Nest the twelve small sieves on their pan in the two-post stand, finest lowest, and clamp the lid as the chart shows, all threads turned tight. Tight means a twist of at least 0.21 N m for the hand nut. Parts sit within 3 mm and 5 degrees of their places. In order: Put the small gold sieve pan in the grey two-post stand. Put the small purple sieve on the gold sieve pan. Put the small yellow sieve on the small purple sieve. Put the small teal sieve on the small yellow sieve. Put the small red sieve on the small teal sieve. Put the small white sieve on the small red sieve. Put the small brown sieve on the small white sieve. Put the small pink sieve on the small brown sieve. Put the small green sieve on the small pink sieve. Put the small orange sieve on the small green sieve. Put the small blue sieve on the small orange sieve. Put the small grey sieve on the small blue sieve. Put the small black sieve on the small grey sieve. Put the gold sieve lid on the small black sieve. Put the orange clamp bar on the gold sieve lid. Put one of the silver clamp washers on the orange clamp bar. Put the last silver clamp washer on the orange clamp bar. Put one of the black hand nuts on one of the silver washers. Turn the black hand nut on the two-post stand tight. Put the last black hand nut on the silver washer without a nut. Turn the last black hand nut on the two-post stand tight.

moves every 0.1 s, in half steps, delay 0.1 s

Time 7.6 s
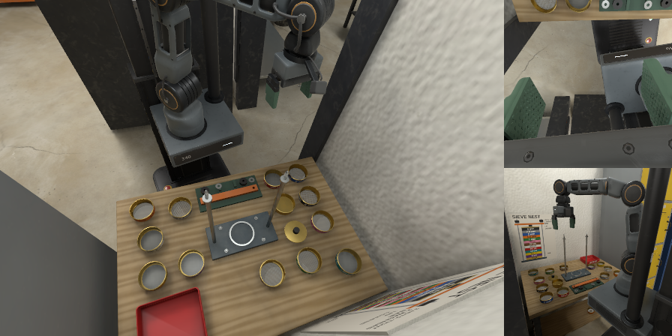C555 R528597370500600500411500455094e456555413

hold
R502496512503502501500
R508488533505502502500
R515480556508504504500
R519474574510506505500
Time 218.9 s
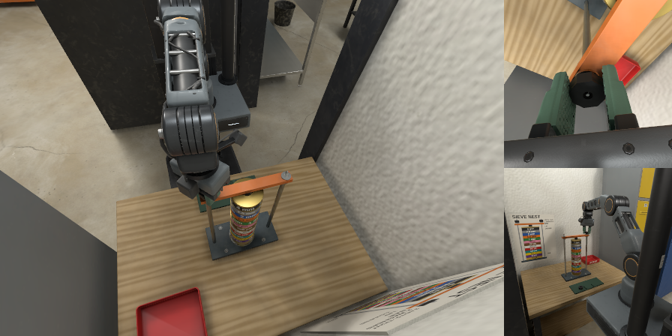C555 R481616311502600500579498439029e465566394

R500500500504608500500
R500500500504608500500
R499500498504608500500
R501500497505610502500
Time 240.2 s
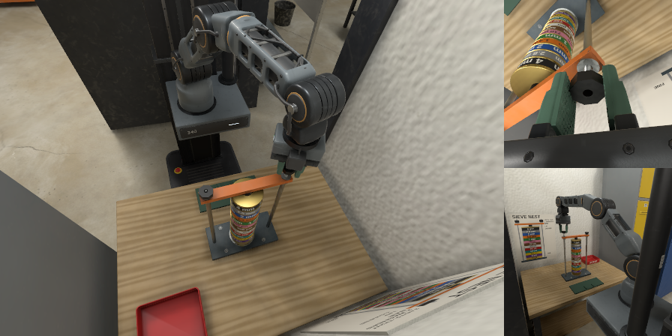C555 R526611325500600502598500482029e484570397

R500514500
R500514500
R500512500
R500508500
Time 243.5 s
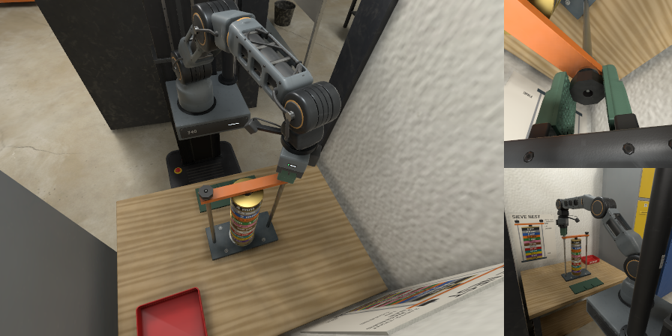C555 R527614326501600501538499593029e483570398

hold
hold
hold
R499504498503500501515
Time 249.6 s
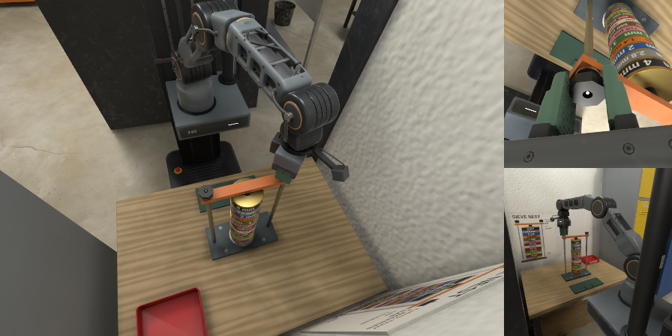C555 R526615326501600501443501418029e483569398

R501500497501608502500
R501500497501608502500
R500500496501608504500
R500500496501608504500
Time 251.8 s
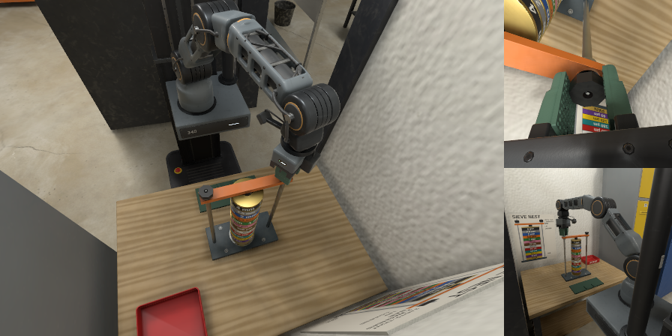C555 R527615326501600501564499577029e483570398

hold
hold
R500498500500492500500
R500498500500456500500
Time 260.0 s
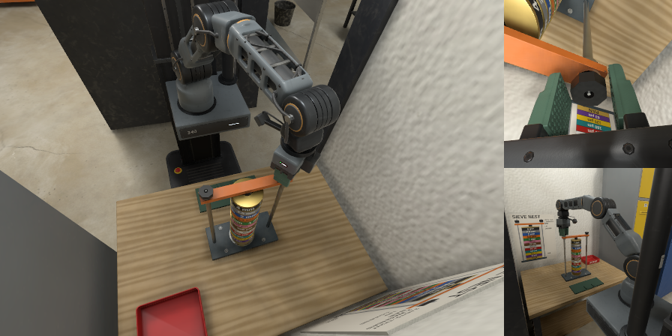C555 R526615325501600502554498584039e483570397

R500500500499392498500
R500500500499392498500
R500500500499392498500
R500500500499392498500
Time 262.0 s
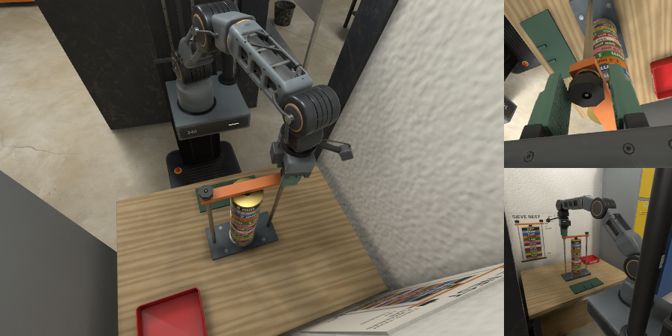C555 R526616325500600502519502402039e483570397

R500498500499392498500
R500500500499392498500
R500500500499392498500
R500500500499392498500
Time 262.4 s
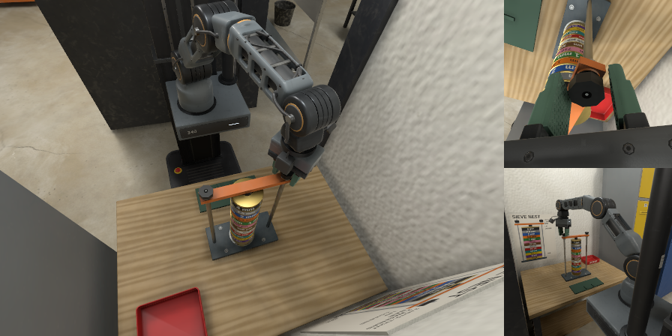C555 R526616325500600502583501444039e484570397

R500498500499390498500
R500500500499414498500
R500500500499458498500
hold
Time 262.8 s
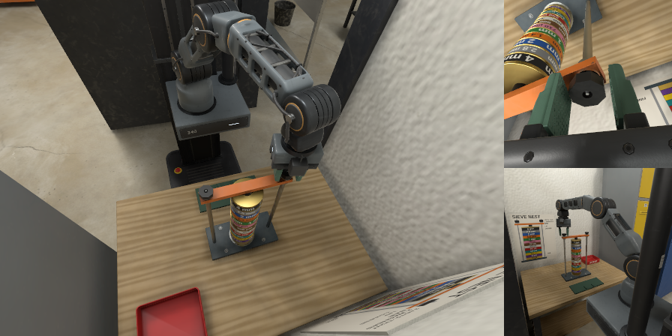C555 R527615326500600501600500508039e484570397

hold
R500500500500500500461
hold
hold
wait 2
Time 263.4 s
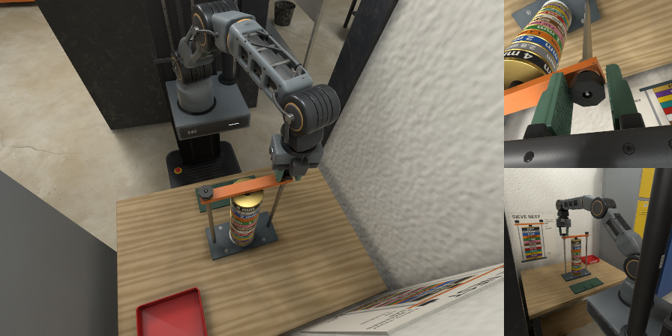C555 R527615325501600501600499509030e483570398

R500500500
R500500500500524500500
R500500500501566502500
R500500500501596502500
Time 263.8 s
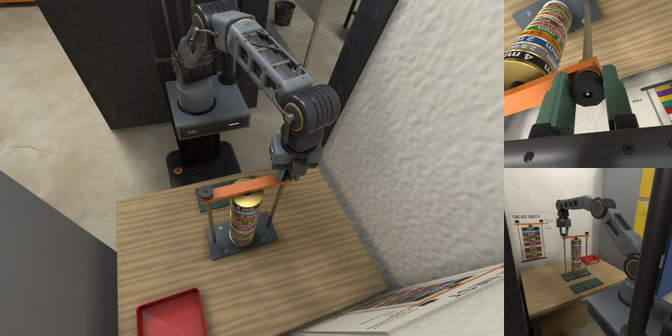C555 R526615325501600501600499504029e483570398

R500500500501606502500
R500500500501608504500
R500500500503610503500
R500500500503608503500
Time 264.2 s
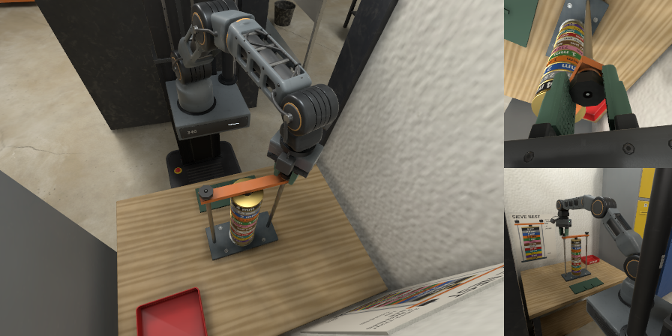C555 R526616326501600501577500436029e483569398

R502500499501608504500
R502500499501608504500
R502500499501608504500
R501500497503608501500
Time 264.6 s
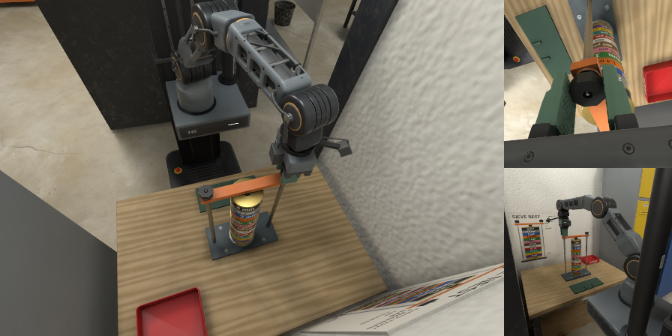C555 R526616326501600501509501400029e483569398

R501500497503608501500
R501500497501608502500
R501500497503610501500
R501500497503610501500
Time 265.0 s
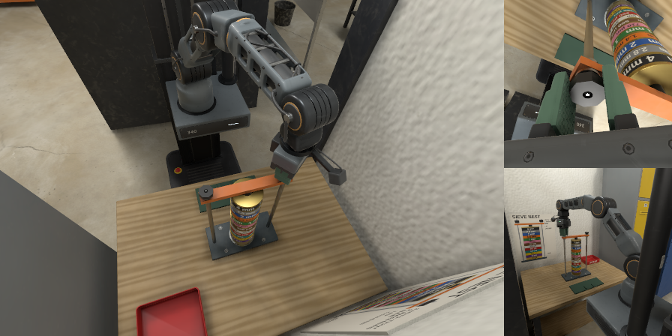C555 R526616326501600501436501423029e483569398

R501500497501608502500
R500500496501608502500
R500500496501608504500
R500500496501608504500
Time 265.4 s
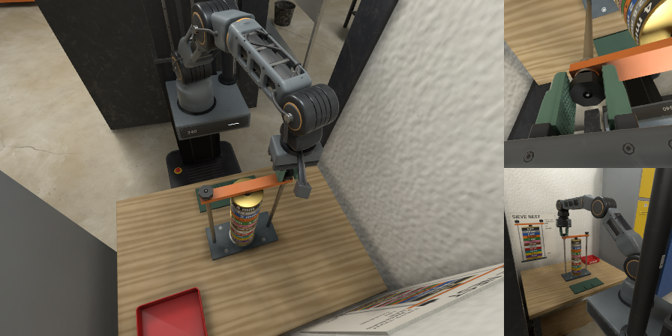C555 R526616326501600501400501491029e483569398

R500500496501608502500
R499500496499608503500
R499500496501610504500
R499500496501610504500
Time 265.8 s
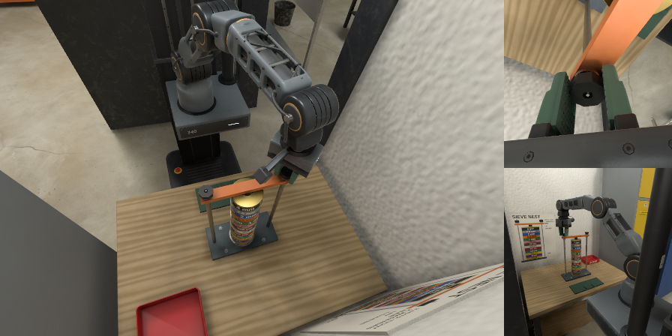C555 R527616326501600501423500564029e483569398

R499500496501608504500
R499500496501608504500
R499500498501608504500
R499500498501610504500
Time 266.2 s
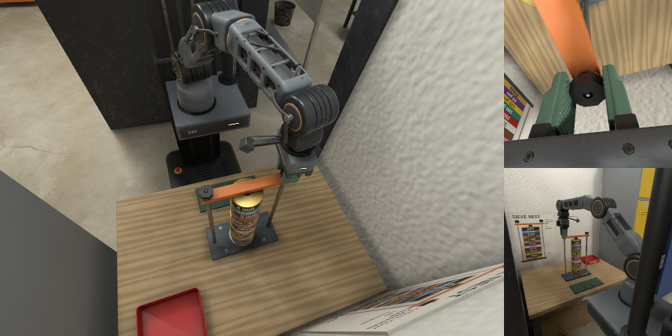C555 R527616326501600501491499600029e483569398

R497500499501608504500
R497500499501586504500
R497500499503544501500
hold
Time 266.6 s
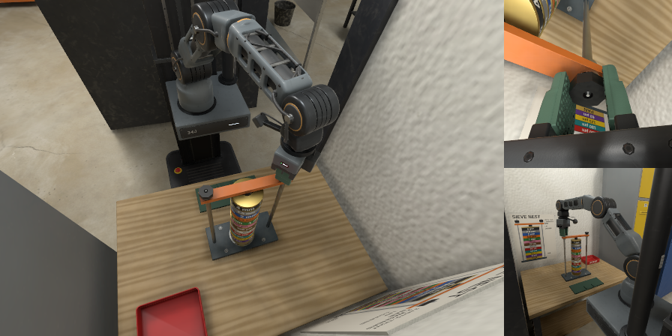C555 R527616326501600501560499580029e483569398

hold
R497500499501500502514
R497500499501500502510
hold
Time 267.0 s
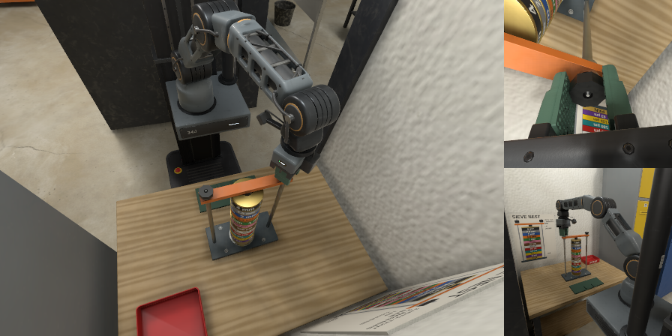C555 R527616326500600501564499577029e483570398

R499500498502498499500
R500500500
hold
R500498500500492500500
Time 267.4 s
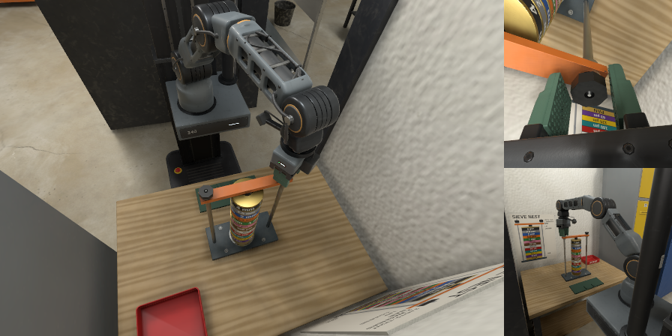C555 R526616325501600502564498577039e483570397

R500500500500456500500
R500500500499418498500
R500500500499396498500
R500498500499392498500
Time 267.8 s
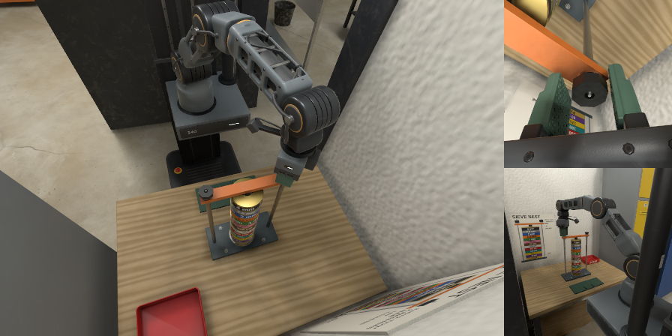C555 R526616325501600502529498596039e483570397

R500500500499390498500
R500500500499392498500
R500500500499392498500
R500500500499392498500
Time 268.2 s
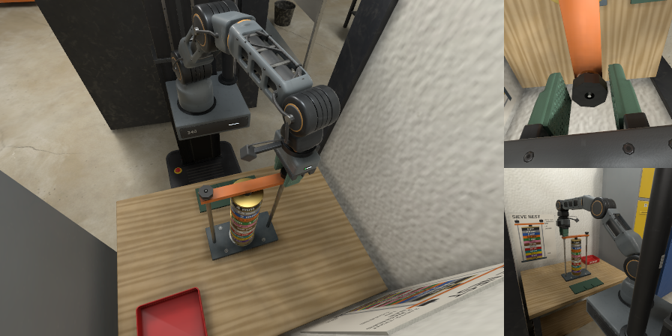C555 R526616325500600501453499588039e483570397

R500500500501392497500
R500500500501392497500
R500500500499392498500
R500500500499392498500
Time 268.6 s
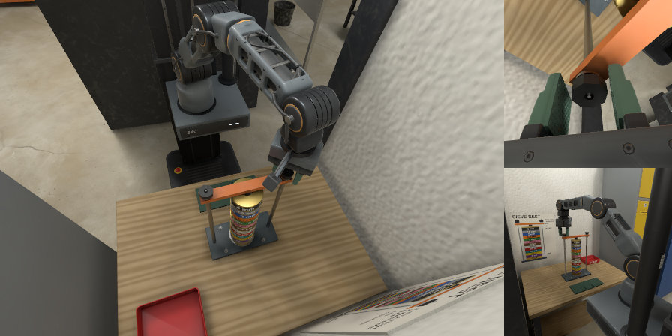C555 R527616325501600502404500529039e484570397

R500500500499392498500
R500500500499392498500
R498500501499392498500
R498500501499392498500
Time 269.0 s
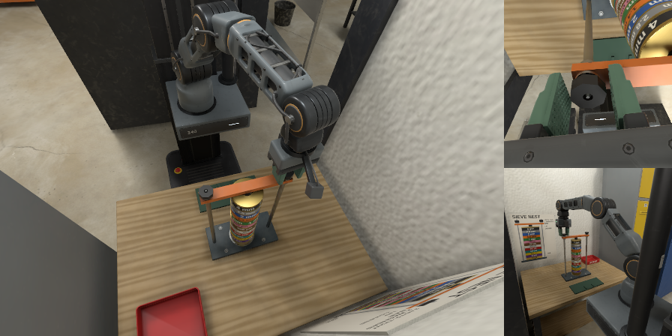C555 R527616325500600501412501453039e483570397

R500500500499392498500
R500500500499390498500
R500498500499390498500
R500500500499392498500
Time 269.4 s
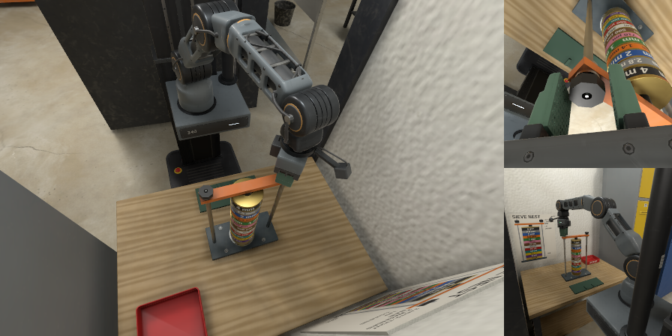C555 R526616325501600501472501404039e483570398

R500500500499394498500
R500500500499394498500
R500500500499392498500
R500500500499398498500
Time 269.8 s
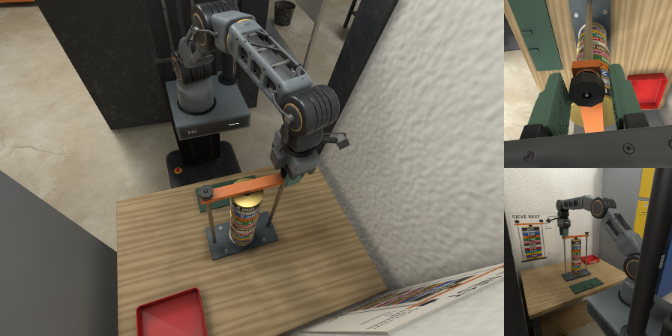C555 R526616325501600501547501412039e483570398

R500500500500434500500
hold
R500500500500496500500
R500500500500500500461
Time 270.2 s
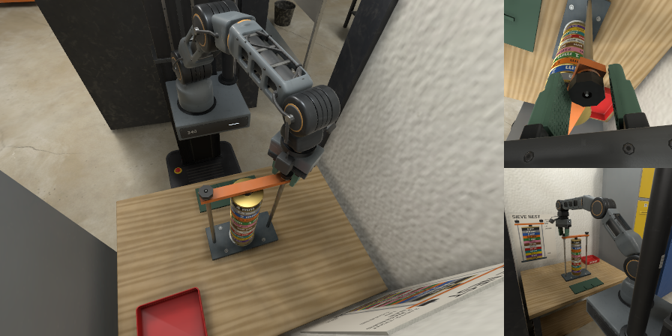C555 R526616325500600501577501436039e483570397

hold
hold
hold
hold
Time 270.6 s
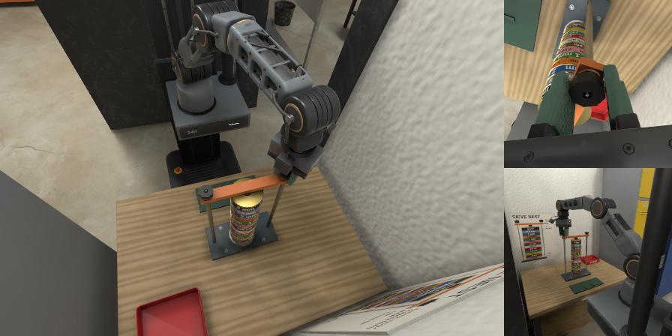C555 R526616326500600501577501436029e483570397

hold
R500500500500508500500
R500500500500544500500
R500500500501586502500
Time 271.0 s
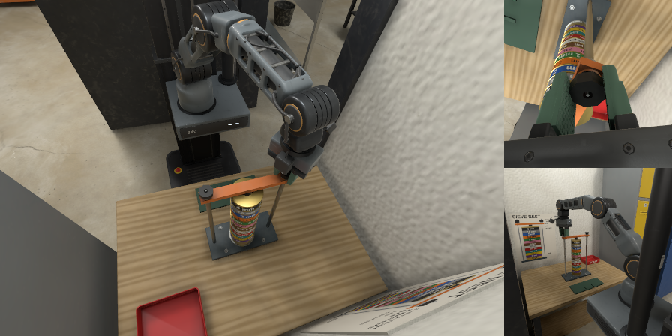C555 R526616326500600501574501432029e483570397

R502500499501606502500
R501500497501610502500
R501500497501610504500
R501500497501614504500
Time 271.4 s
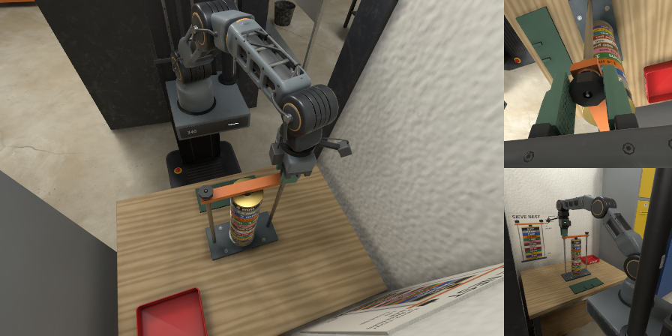C555 R526616326501600501507501400029e483569398

R501500497501612504500
R501500497501612502500
R501500497501610502500
R501500497501612502500
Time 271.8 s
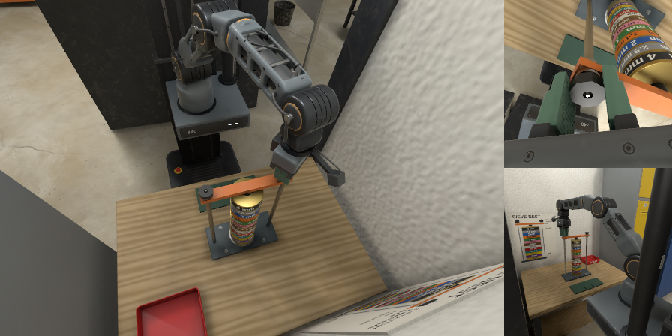C555 R526616326501600501433501426029e483569398

R501500497501612502500
R501500497501610502500
R501500497501612502500
R500500496501612502500
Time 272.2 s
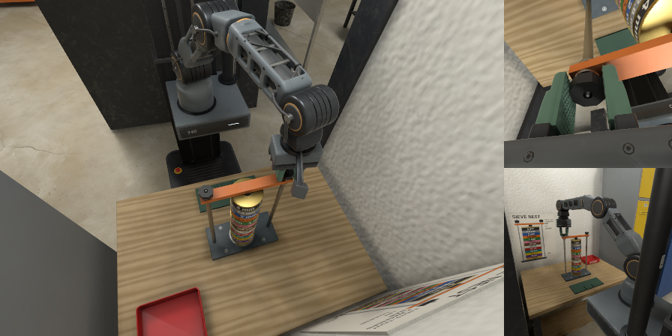C555 R526616326501600501400501497029e483569398

R499500496501612504500
R499500496501608504500
R499500496501592504500
R499500498501574502500
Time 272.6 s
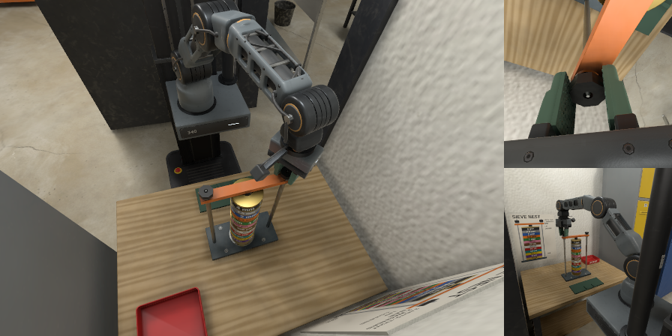C555 R527616326501600501428500569029e483570398

R499500498501566502500
R499500498501566504500
R499500498501566504500
R499500498501562502500
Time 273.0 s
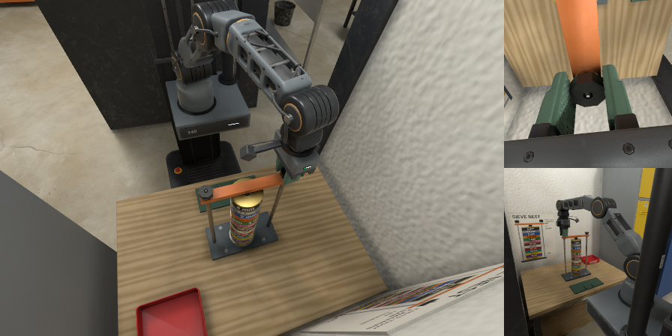C555 R527616326501600501468499595029e483569398

R499500498501540502500
hold
hold
hold
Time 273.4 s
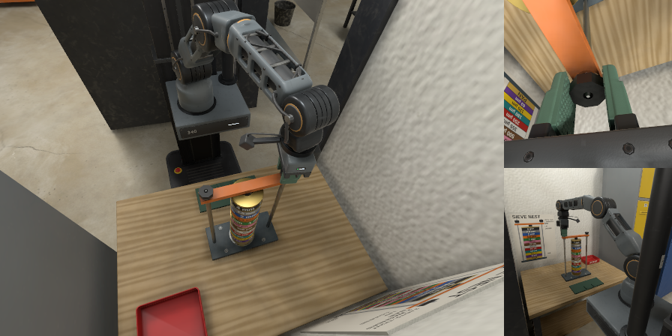C555 R527616326501600501489499599029e483570398

R499500498500504500515
R499500498500504500510
hold
hold
hold
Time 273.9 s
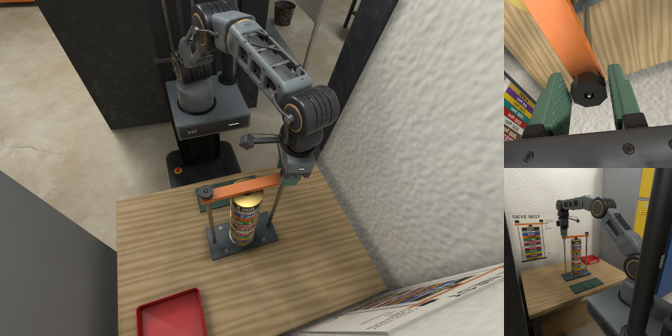C555 R527616325501600501491499600039e483570398

hold
R500486500
R500464500
R499454503500498500540
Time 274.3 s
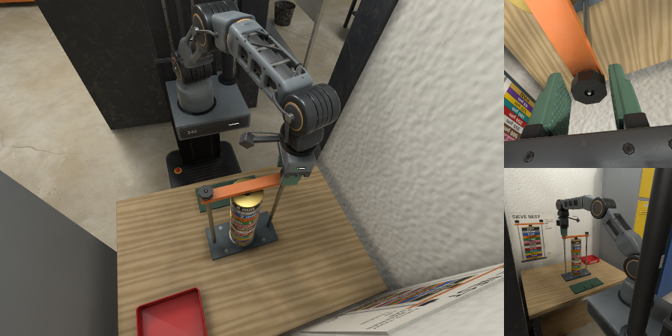C555 R526614325501600501491499600039e483570397

R496458508500494500540
R494472517500488500540
R490484529500482500540
R487492539500474500540
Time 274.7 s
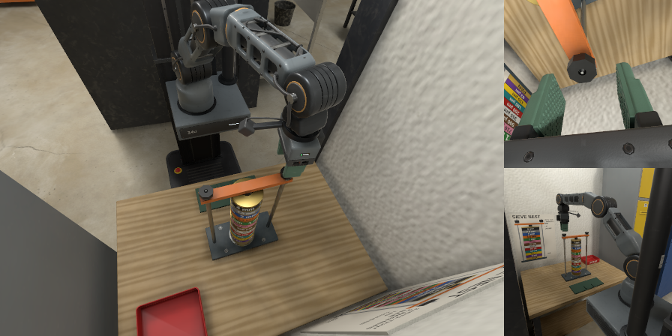C555 R526606328501600501485499599056e483569399

R484492549500468500534
R482490554500466500500
R480488554500466500500
R482488554501466502500
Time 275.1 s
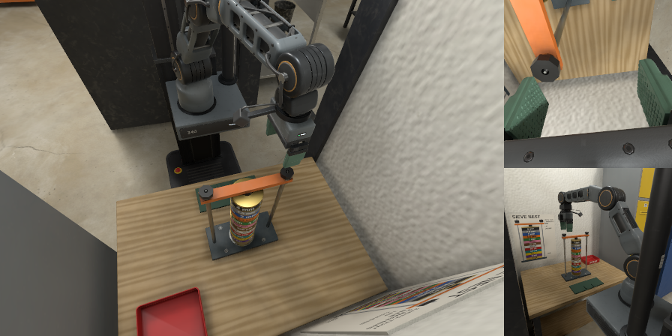C555 R522605338500600501463499593092e478560408

R483490553501466502500
R483488553502466499500
R481488552502466499500
R483490547500470500500
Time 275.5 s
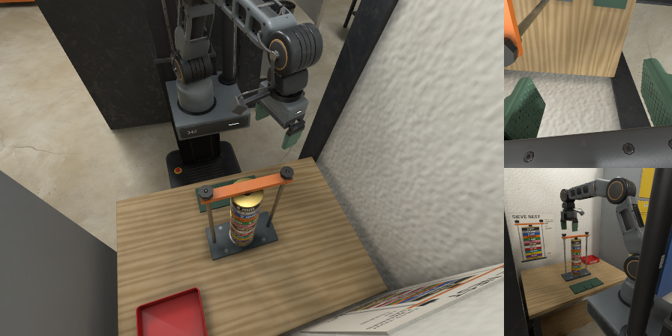C555 R519603350500600501441499581094e473554418

R489492538501476502500
R492494524501484502500
hold
hold
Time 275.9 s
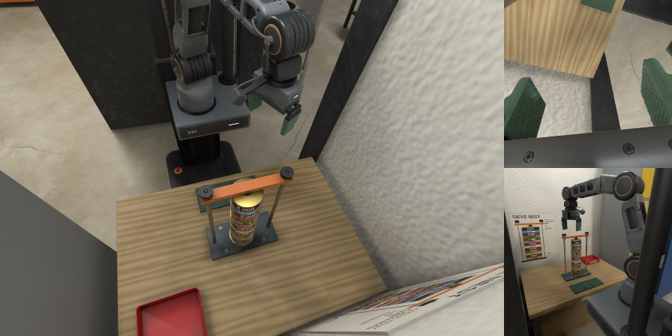C555 R516601356499600501429499571094e469551425

hold
hold
hold
hold
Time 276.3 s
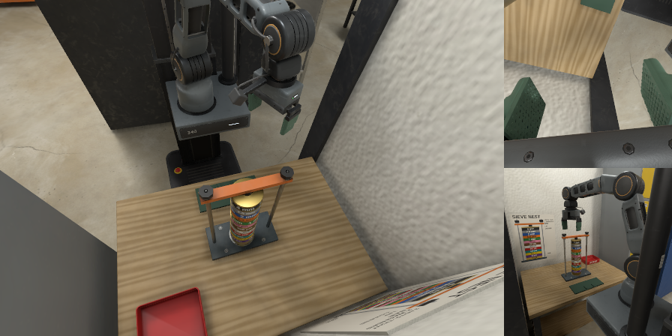C555 R516601356499600501429498571094e469551425

hold
hold
hold
hold
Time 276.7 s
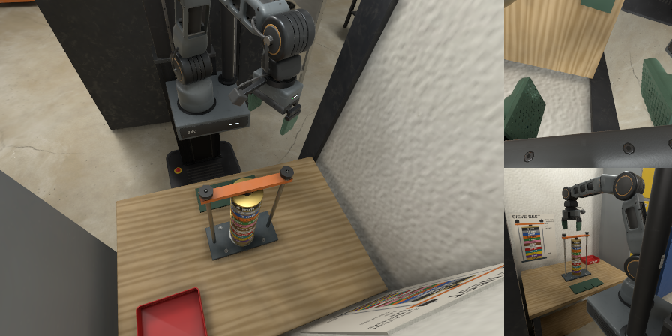C555 R516601356499600501429498571094e469551425

done
